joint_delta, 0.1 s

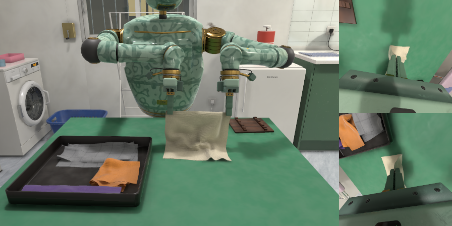R joints 99 3 -93 100 108 -109 43, 447 55 138, 27 -1 -96, -96 1 -27, 2. L joints 76 65 -68 129 103 -108 6, 448 272 138, 28 0 -96, 96 -1 28, 2. Torso joints 282. Base. Camera 1360 115 479, -93 -6 -36, -7 100 -1

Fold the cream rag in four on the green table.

R485499490511498508510498 L480510493512492513500498 B500500500
